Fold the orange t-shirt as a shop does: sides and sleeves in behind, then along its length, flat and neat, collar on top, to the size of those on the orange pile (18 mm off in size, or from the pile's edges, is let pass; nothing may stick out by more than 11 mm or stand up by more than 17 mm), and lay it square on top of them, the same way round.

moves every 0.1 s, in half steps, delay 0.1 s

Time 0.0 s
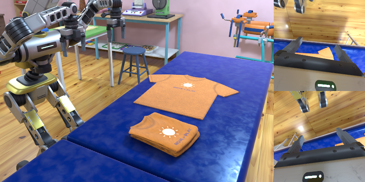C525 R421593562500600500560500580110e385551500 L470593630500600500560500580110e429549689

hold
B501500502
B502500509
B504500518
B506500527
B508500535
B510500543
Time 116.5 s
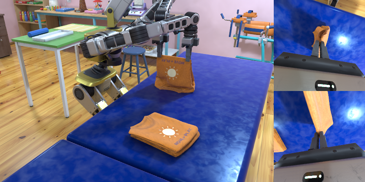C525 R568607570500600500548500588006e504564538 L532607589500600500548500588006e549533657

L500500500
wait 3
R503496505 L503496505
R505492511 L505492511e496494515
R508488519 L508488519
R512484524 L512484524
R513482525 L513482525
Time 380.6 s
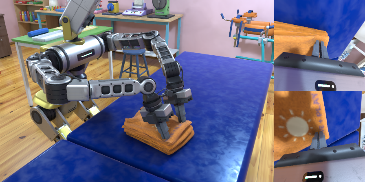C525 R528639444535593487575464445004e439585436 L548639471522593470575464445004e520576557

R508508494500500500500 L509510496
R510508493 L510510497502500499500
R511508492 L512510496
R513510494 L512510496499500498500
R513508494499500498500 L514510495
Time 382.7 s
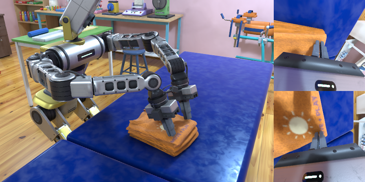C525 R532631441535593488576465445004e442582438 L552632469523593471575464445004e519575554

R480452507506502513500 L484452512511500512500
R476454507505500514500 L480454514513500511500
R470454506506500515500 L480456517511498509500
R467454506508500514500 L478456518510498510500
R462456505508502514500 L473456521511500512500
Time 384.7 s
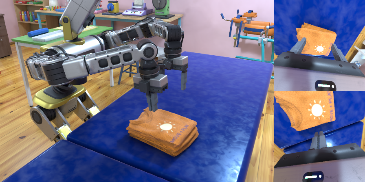C525 R517611445511599497580489441004e440570439 L537606488505600493580492441098e518559562

R533524506493502497500 L488488562503500500500
R535524507493500497500 L487488568506500501500
R535526507493500497500 L486488571506500501500
R536528509492500496500 L486490571506500501500e509484565
R540530511494500495500 L486490576504500502500e505484570
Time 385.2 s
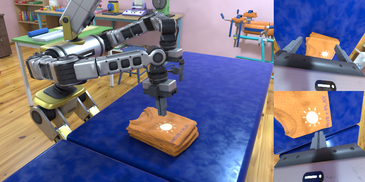C525 R526618447513599490580484442004e448573444 L534603506505600496580494441110e522555579

R545530515495500493500 L485492582505500504500
R546532519497500495500 L484492588
R547532521497500495500 L484490588502500503500
R543532519495500493500 L484492585503500505500
R536534516495500493500 L486494576503500505500
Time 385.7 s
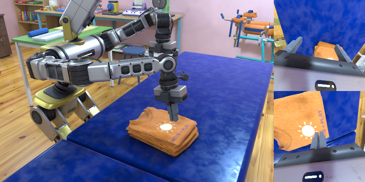C525 R538626452518597487579478442004e456577453 L530601529502600499580497441110e523555601

R525530511497500495500 L487498561e492502555
R515528507498500497500 L490498549502500503500
R508526501 L492498537
R506526501 L493500532
R503524500 L492500530
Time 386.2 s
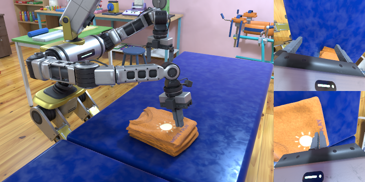C525 R542634453520597485578475443004e459581455 L527601541500600500581500441110e522556613

R500524500 L491500526
R500522500 L494500519
R500520500 L496500515
R502516499 L498500511
R500512500 L499500506
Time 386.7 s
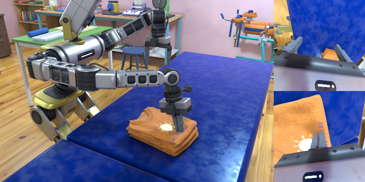C525 R542639453520597485578475443004e459584455 L526600547500600500581500441110e521557618

R500510500 L500500503
R500510500
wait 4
L502502499
hold
hold
hold
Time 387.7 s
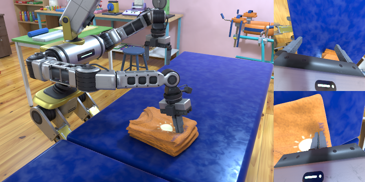C525 R542640453520597485578474443004e459584455 L526601547500600500581500441110e521558618

R500502500502500499540
R500494500502500499540
R500482500501500502540
R495474503501500504519
R493470505502500503500
R491470504503500505500
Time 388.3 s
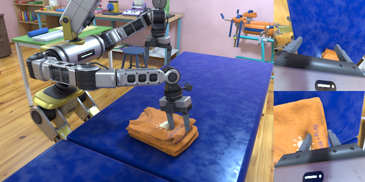C525 R542635453519597485578476442055e459581455 L526601547500600500581500441110e521558618

R484478509506500508500
R474488516507500510500
R458494520508500511500
R447494525509500513500
R442494529509500513500
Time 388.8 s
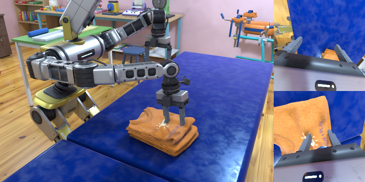C525 R535631457512599491580485441055e456579452 L526601547500600500581500441110e521558618

R443496530509500513500
R450498526509500513500
R461500521508500511500
R475506513506500508500
R486512508503500505500
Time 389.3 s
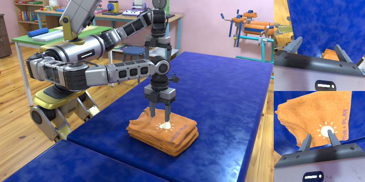C525 R522630464501600499580498441055e451579446 L526601547500600500581500441110e521558618

R492522503
R497532502
R497536502
R497534502
R500526500
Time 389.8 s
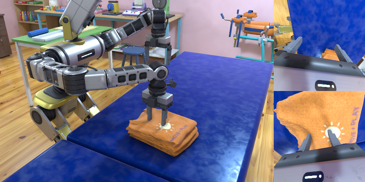C525 R520637465500600500580500441055e451583445 L526601547500600500581500441110e521558618

R500518500
R500512500
hold
hold
hold
R498500501
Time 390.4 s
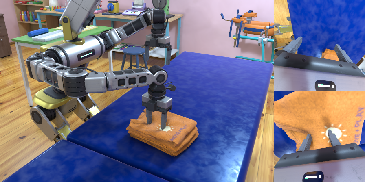C525 R520640465500600500580499441055e451584445 L526601547500600500581500441110e521558618

R498490501
R498478501
R500468503
R501468504
R501472509
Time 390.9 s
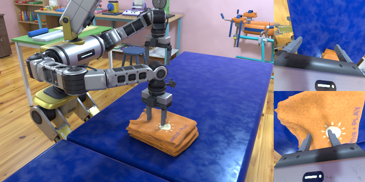C525 R520634465500600500580500441055e451581446 L526601547500600500581500441110e521558618

R498482521
R498490536
R499494550
R498496560
R498496560
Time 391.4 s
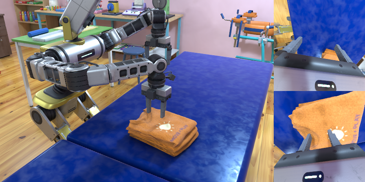C525 R520631476500600500580500441055e453579448 L526601547500600500581500441110e521558618

R499498550
R500502532
R500510514
R499522506
R498532504
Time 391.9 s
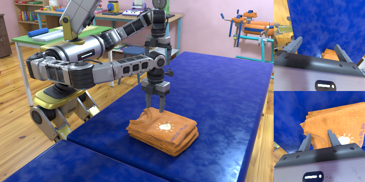C525 R520633483500600500580500441055e455580451 L526601547500600500581500441110e521558618

R500536503
R500536503
R500528500
R500522500
hold
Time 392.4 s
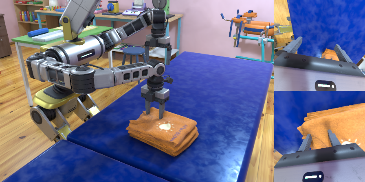C525 R520640484500600500580500441055e456584451 L526601547500600500581500441110e521558618

hold
hold
hold
R500502500
R500494500
R500480500
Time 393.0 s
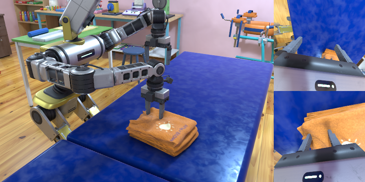C525 R520639484500600499580499441055e456583451 L526601547500600500581500441110e521558618

R497468500
R496464498e497474500
R495468493
R492478486
R485490476
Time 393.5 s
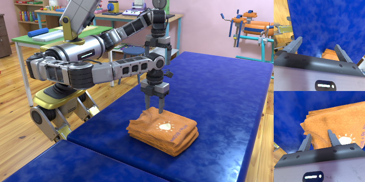C525 R518632482500600500580500441055e454578450 L526601547500600500581500441110e521558618

R475496461
R469496449
R464496442
R464498442
R470500450
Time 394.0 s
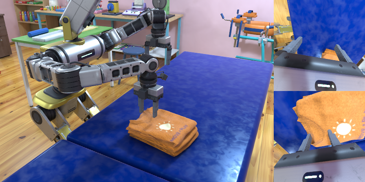C525 R510631470500600500580500441055e444578440 L526601547500600500581500441110e521558618

R478500462
R487504478
R495512489
R497524495
R498532497
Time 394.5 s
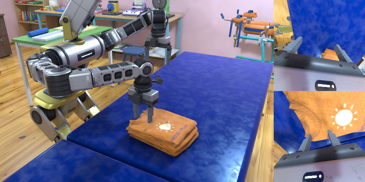C525 R507633464500600500581500441055e440580437 L526601547500600500581500441110e521558618

R499534498
R500532500
R500526500
R502518499
R499512498
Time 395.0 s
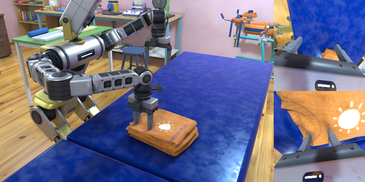C525 R507640463500600500580500441055e440583437 L526601547500600500581500441110e521558618

hold
hold
hold
R497498500
R497486500
R499468498
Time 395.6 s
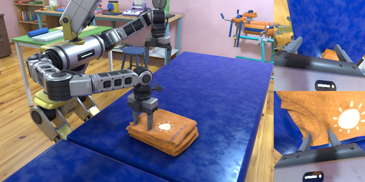C525 R506639463500600500581500441055e439583436 L526601547500600500581500441110e521558618

R500450500
R497440500
R494440499
R489440495
R485442493
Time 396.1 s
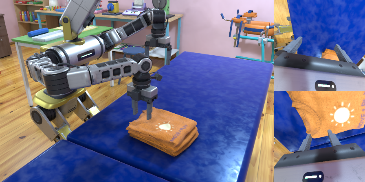C525 R505624463500600500580500441055e438576437 L526601547500600500581500441110e521558618

R482442488
R479444488
R475444486
R471446484
R470448482
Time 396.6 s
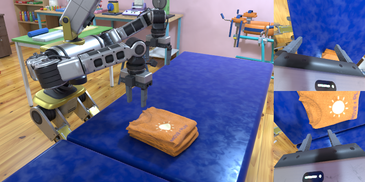C525 R499609459500600500581500441055e433570435 L526601547500600500581500441110e521558618

R468454483e470476492
R474464484e474476494
R482476488e480480497
R491488494
hold
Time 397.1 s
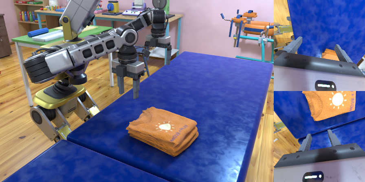C525 R493601456500600500581500441055e427565434 L526601547500600500581500441110e521557618

hold
hold
R489500498500500500540
R476500497500500500540
R459498495500500500540
R448498493500500500516
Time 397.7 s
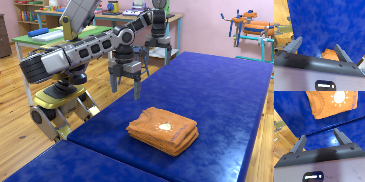C525 R488601456500600500581500441095e423565432 L526601547500600500581500441110e521557618

R443498492
R440498491
R438498492
R438498492
R440498491
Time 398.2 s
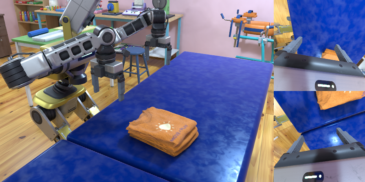C525 R472600454500600500581500441110e409568428 L526601547500600500581500441110e521557618

R440498491
R440498491
R443498492
R457498494
R469500495
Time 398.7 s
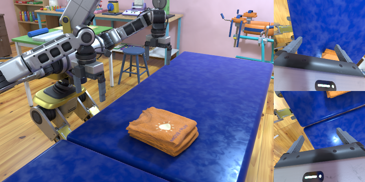C525 R457599451500600500580500441110e395571426 L526601547500600500581500441110e521557618

R484500499
hold
R500500500
hold
hold
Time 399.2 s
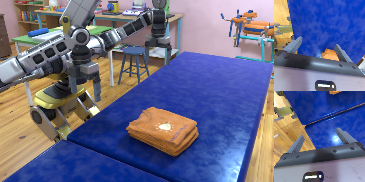C525 R455599451500600500581500441110e393572426 L526601547500600500581500441110e521557618

hold
hold
hold
hold
hold
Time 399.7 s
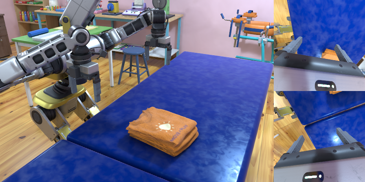C525 R455600451500600500580500441110e394572426 L526601547500600500581500441110e521557618

done
